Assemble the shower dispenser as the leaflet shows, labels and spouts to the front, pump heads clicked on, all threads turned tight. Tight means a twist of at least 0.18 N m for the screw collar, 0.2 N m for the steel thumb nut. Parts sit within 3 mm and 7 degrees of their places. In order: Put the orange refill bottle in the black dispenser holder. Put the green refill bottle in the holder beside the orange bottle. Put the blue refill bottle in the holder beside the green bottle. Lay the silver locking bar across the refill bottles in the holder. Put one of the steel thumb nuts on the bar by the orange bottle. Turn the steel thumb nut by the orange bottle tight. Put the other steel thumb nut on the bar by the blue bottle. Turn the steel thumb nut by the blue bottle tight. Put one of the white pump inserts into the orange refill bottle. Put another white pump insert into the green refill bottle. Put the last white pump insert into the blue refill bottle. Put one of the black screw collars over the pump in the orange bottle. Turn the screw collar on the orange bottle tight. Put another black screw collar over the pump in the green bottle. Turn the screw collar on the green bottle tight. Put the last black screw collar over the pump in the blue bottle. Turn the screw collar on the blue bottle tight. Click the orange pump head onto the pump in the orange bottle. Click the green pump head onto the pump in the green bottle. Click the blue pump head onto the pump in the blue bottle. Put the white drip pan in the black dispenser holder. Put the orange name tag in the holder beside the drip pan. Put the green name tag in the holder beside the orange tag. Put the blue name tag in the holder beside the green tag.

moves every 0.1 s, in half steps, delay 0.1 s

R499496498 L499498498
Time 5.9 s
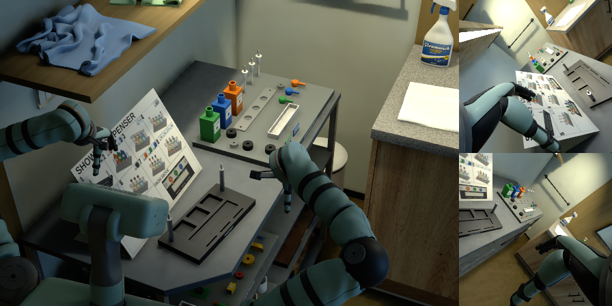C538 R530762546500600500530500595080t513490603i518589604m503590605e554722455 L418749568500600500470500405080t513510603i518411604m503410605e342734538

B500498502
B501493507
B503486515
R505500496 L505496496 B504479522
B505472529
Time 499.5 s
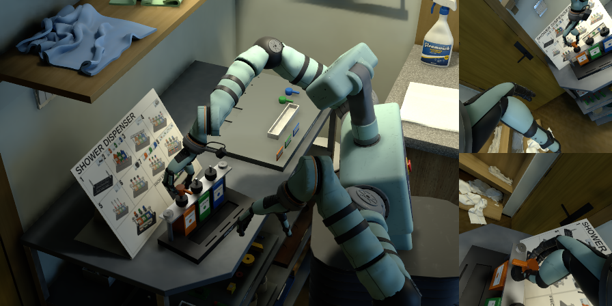C538 R460789587503600499409502458018t513525604i520555605m504556604e521728658 L513752507500600500599500485080t513510603i518411604m503410605e576756464

hold
hold
R503500500
R504500502
hold
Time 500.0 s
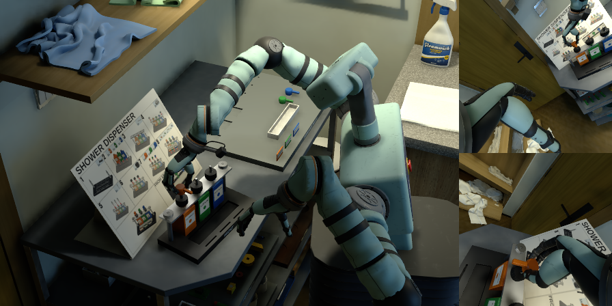C538 R460789587503600499409502458018t513525604i520555605m504556604e521728657 L513753507500600500599500485080t513510603i518411604m503410605e576756464

hold
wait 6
R501500502500496500500e497504497
R503504500500492500500
R504510502
R503514503500498500500
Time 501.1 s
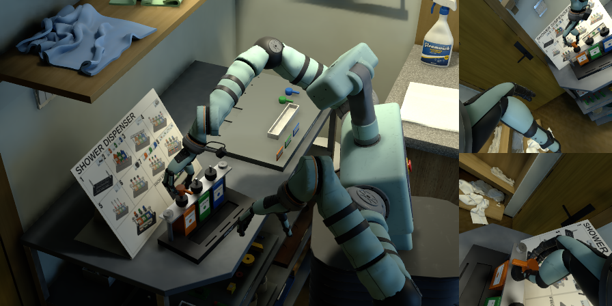C538 R460790587503600500411502455018t513525604i520555605m504556604e521728658 L513753507500600500599500485080t513510603i518411604m503410605e576756464

R503518503
R503522503
R501522502
hold
hold
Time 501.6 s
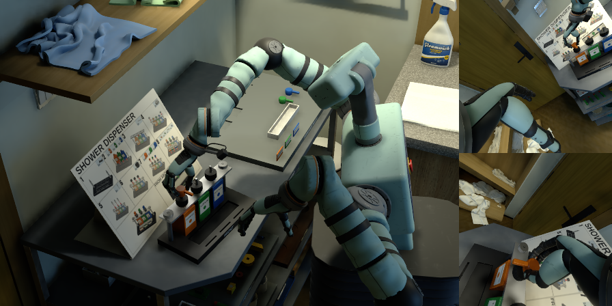C538 R460791587502600499411501455018t513525604i520555604m504556604e520729658 L513752507500600500599500485080t513510603i518411604m503410605e575756464

R503508503
R503498503
R501494502
R503492503
R505490503
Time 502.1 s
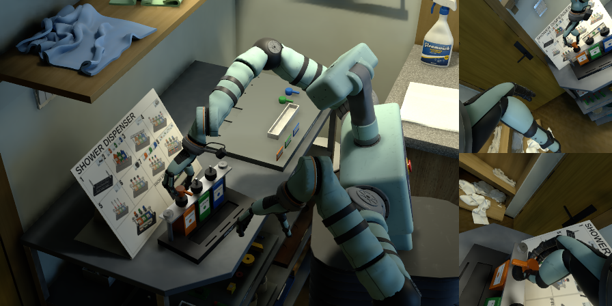C538 R460790587503600500411502455018t513525604i520555605m504556604e521729658 L512753507500600500599500485080t513510603i518411604m503410605e575756464

R504488502
R504488502
R504488502
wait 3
R504490502
hold
hold
R504494502
R504496502t502525490i498488496m500487495
R504496502t501509498i499496499m500496499
Rt500499500i500501500m500501500
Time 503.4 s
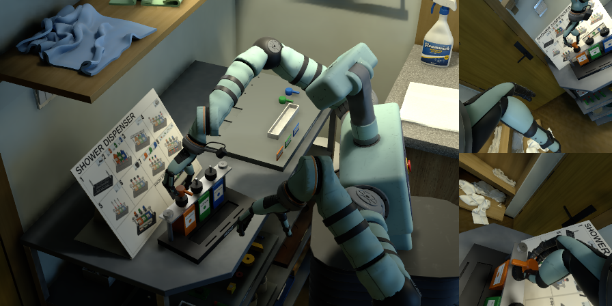C538 R460790587503600500411502455018t513525604i520555605m504557605e521729658 L513752507500600500599500485080t513510603i518411604m503410605e576756464

Rt500499500i500502500
Rt500499499i500502500m500502500
Rt500499500i500502500m500502500
Rt500497500i500503500m500504500
Rm500503500
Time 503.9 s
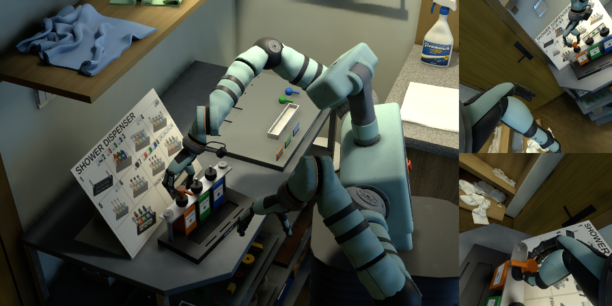C538 R460790587503600500411502455024t513522604i521558605m504559605e521729658 L513753507500600500599500485080t513510603i518411604m503410605e576756464

Ri500501500m500501500
Rt500498500m501499500
hold
Ri499500500
hold
R504494502
R504480502
R504464505t500498500i500502500m500502500
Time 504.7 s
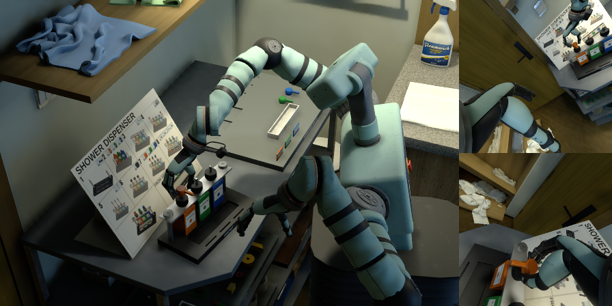C538 R460789587503600500411503455029t513518604i520560605m505561605e521728658 L513753507500600500599500485080t513510603i518411604m503410605e576756464

R510466515
R518476532
R529486557498498501500e522482552
R540494576
R548502590500498500500
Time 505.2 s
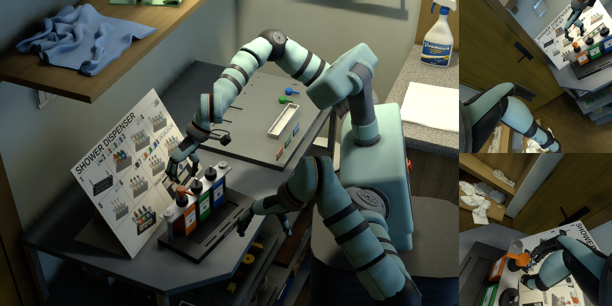C538 R464784594502600499411502454033t513517604i520562605m505563605e525724666 L513753507500600500599500485080t513510603i518411604m503410605e576756464

R550508596502498499500
R550510599502496499500
R550512599
R552514597e559514584
R553516599502498499500e563520580
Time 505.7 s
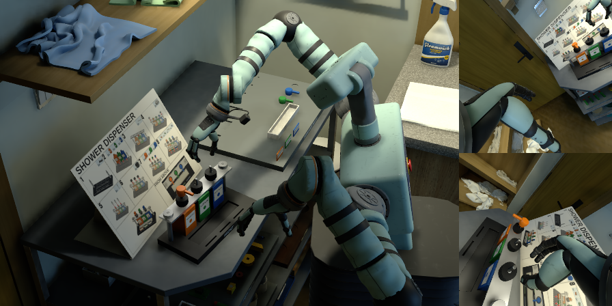C538 R478786622501600499412501452033t512517604i520562605m505563605e541725695 L513753507500600500599500485080t513510603i518411604m503410605e576756464

R553518599502496499500e568530579
R552518597e574534574
R552518597502498499500e579540567
R550518599502498499500e585544562
R550518599502498499500
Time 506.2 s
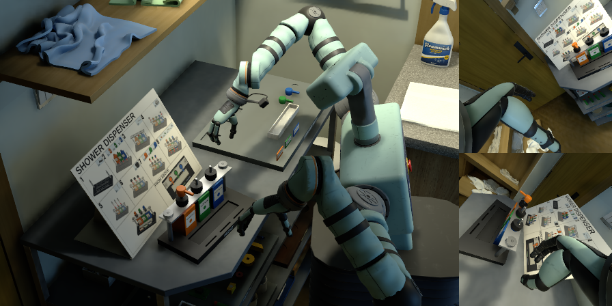C538 R491792649501600499413500450033t512517604i520562605m505563605e563735716 L513753507500600500599500485080t513510603i518411604m503410605e576756464

R552520597502498499500
R550520596502496499500
R550518596
R552518597502498499500
R552518597
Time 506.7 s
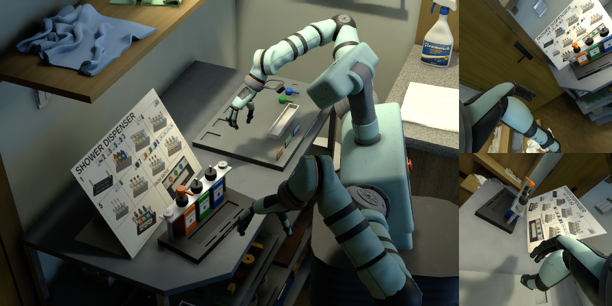C538 R504797675500600499415500448033t512517604i520562605m505563605e590750725 L513752508500600500599500485080t513510603i518411604m503410605e576756464

R550518599502498499500e578544498
R550518599e570548494
R549518597502498499500
R550520596502496499500
R552520597
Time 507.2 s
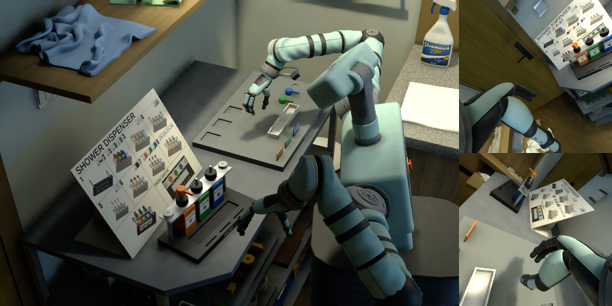C538 R517803702500600499416499446033t512517604i520562605m505563605e610761723 L513752508500600500599500485080t513510603i518411604m503410605e576756464

R552518597502498499500e538526487
R552518597502498499500e530524489
R550518599502498499500e519518492
R550518596e507512496
R548516590502498499500e500508500
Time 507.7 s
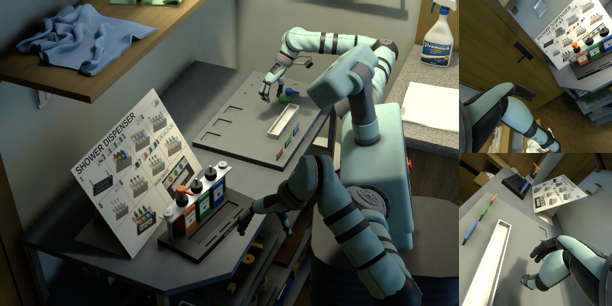C538 R531809728500600499417499444033t512517604i520562605m505563605e617767720 L513752508500600500599500485080t513510603i518411604m503410605e575756464

R539514572
R528512552
R517518530
R508524509
R504514502
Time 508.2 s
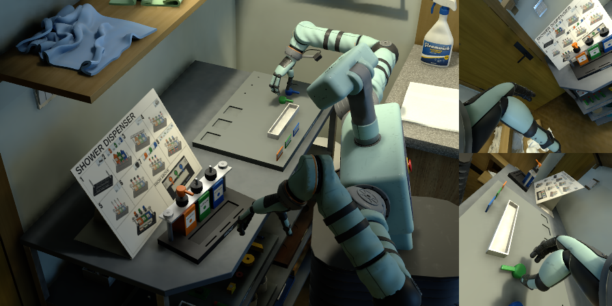C538 R538814743500600499418500443033t512517604i520562605m505563605e617768720 L513752508500600500599500485080t513510603i518411604m503410605e575756464

R503502500
hold
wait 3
R500496497
R499496496
hold
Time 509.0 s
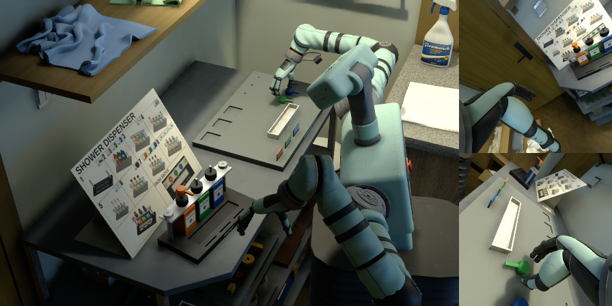C538 R538816743500600500417500444033t512517604i520562605m505563605e617768720 L513752508500600500599500485080t513510603i518411604m503410605e575756464

hold
hold
R501510494
R502522490t500502500i500498500m500498500
R502524493t500508500i500493500m500492500
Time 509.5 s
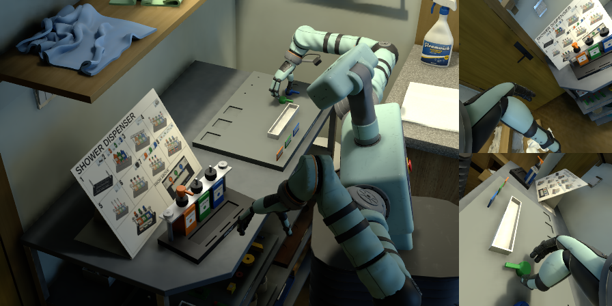C538 R538818742500600500417500444033t512517604i520562605m505563605e617769720 L513752508500600500599500485080t513510603i518411604m503410605e575756464

R502522496t500511500i500489500m500488500
R502512499t500503500i500496500m500497500
R502502499501500502500t501509498i499499499m500498498
Rt503522492i499494497m500492495e500512500
Rt504533485i498487495m499486493
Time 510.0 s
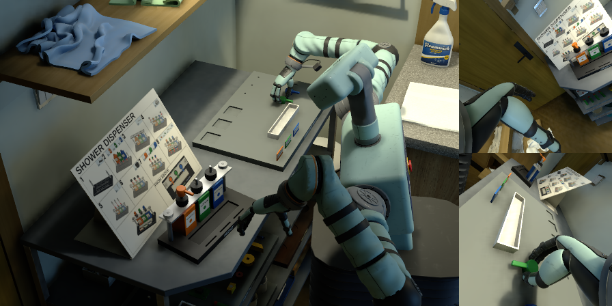C538 R538822742500600500417500444021t513522604i520555605m505557605e617770720 L513752508500600500599500485080t513510603i518411604m503410605e575756464

hold
Rt503532485i498486495m499484493
Ri498485495
R499496498
R499482496
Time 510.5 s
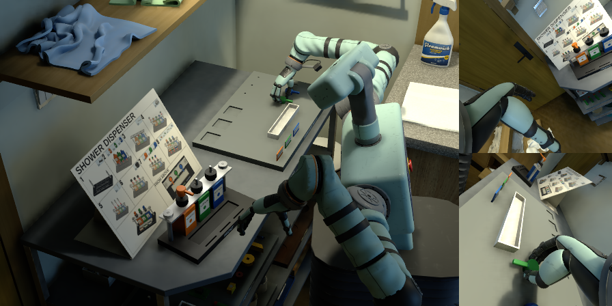C538 R538822742500600500417500444018t513524604i520554604m504556604e617771720 L513752508500600500599500485080t513510603i518411604m503410605e575756464

R495466491
R488464476498502501500
R483470457
R471472436500502500500
R462474420500502500500e498490501
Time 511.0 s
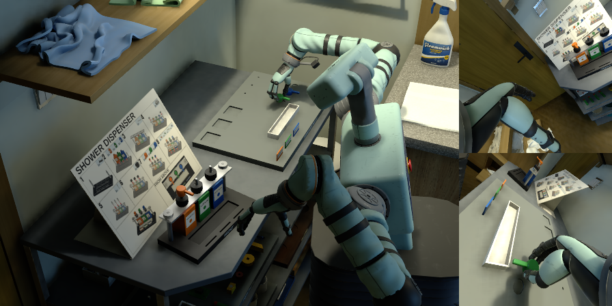C538 R533815733500600500417500445018t513525604i520555604m504556604e618768720 L513752508500600500599500485080t513510603i518411604m503410605e575756464

R458474411500504500500e491490505
R456472409e484486508
R458472408498502501500
R458472408498504501500
R458474408
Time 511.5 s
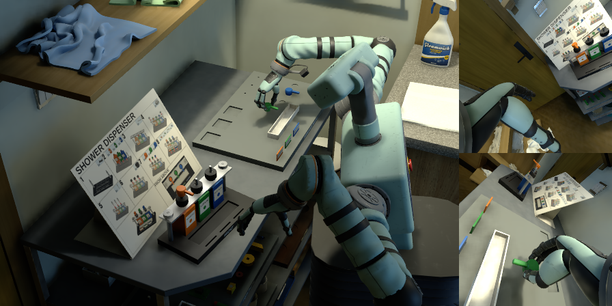C538 R521808708500600501415501448018t513525604i520555604m504556604e613763722 L513752508500600500599500485080t513510603i518411604m503410605e576756464

R455474408498502501500e450470515
R456472409498504501500e442472514
R458472408
R458472408500502503500t502531485m501484494
R458474408498504501500
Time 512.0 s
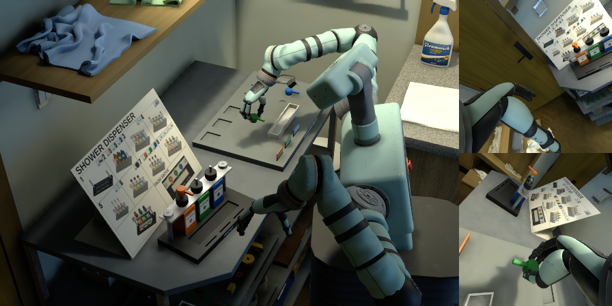C538 R510802685501600501414501450018t513525604i520555604m504556604e599755725 L513752508500600500599500485080t513510603i518411604m503410605e575756464

R455472408498504501500
R455472408
R456472409498502501500e404446475
R456472409498504501500
R456472409500504503500
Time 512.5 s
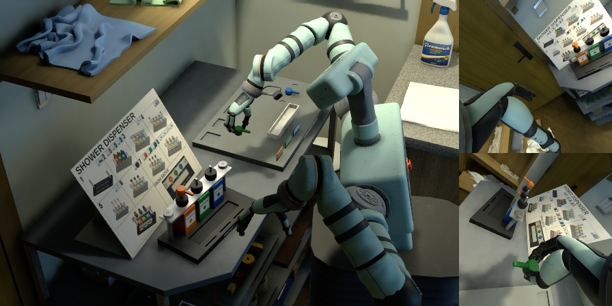C538 R497795657501600500412501453018t511525603i520554604m506557605e569739719 L513752508500600500599500485080t513510603i518411604m503410605e576756464

R456472409500504503500
R455472408
R455472408498504501500e419454427
R456472409m499482492
R456472409500504503500
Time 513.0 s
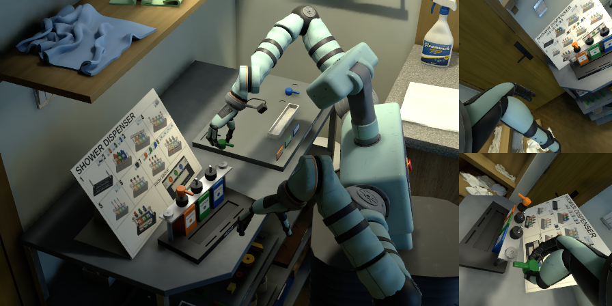C538 R485788632501600500410501456018t511525603i520554604m506557605e546726702 L513753507500600500599500485080t513510603i518411604m503410605e575756464

R455472410
R456472412500502503500
R457476413500502503500t506531485i498486495
R459478419498502504500
R469484437e471494436
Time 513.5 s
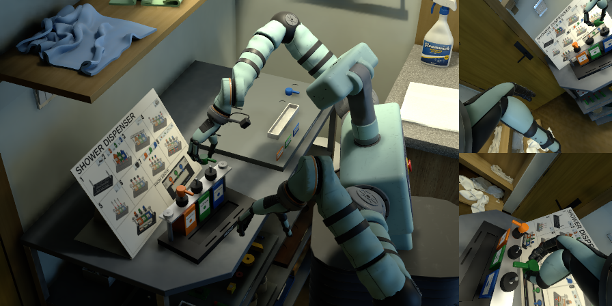C538 R473783607501600501409501458018t511525604i520554604m507557605e532722679 L513753507500600500599500485080t513510603i518411604m503410605e576756464

R478490458
R491504479
R498518494
R500514503
Rt507531485m497482491
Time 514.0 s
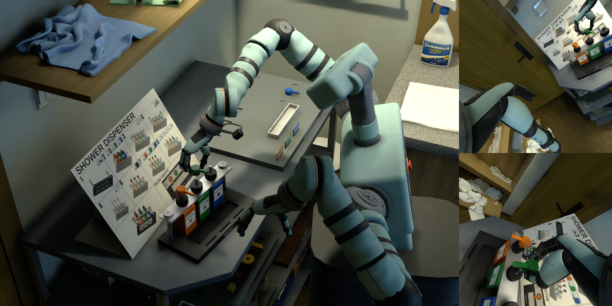C538 R470785601500600500409500458018t511525604i521554604m507557605e529722673 L513753507500600500599500485080t513510603i518411604m503410605e576756464

hold
hold
R503496500
hold
R503496503t502531485m500485493
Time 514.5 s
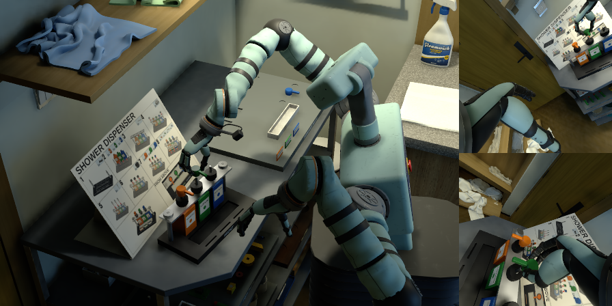C538 R470785601499600500409500458018t516525604i520555605m504555604e529722673 L513753507500600500599500485080t513510603i518411604m503410605e576756464

R504496505
hold
hold
hold
R503500500497494497500t499524490i498489496m501488495
R502504499496488495500t498522492i498490497m501490496
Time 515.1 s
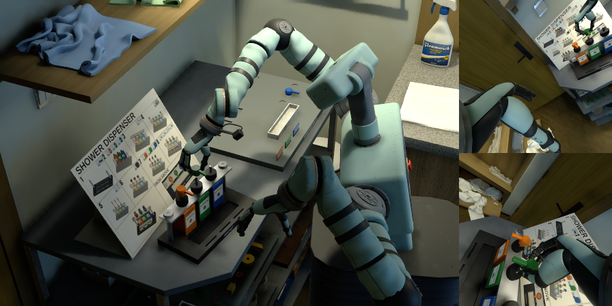C538 R470785601500600500410500457018t516525604i520555605m504555604e528723674 L513753507500600500599500485080t513510603i518411604m503410605e576756464

R500506500495484494500
R500506500494480492500t499522492m500489496
R500506500496484495500
R503506500496492498500t501524491m500488496
R504508499
